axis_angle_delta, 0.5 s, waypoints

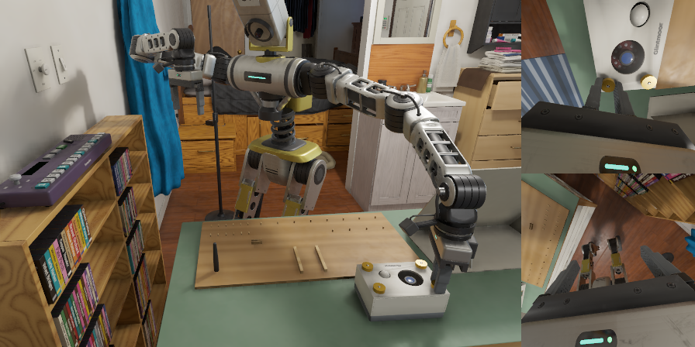R 320 -119 327, 0 0 -100, 0 -100 0, 110. L 356 685 82, 0 0 -100, -91 -41 0, 22. Base. Camera 1013 748 569, -71 -58 -40, -63 78 0

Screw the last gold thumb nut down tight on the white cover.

right position: 0.0 0.1 0.0; rotation: -0.89 0.46 0.03 0.1
left position: 0.0 0.0 -0.7; rotation: 0.00 0.01 -1.00 42.7; gripper: 1.3
base: 0.0 0.0 0.0
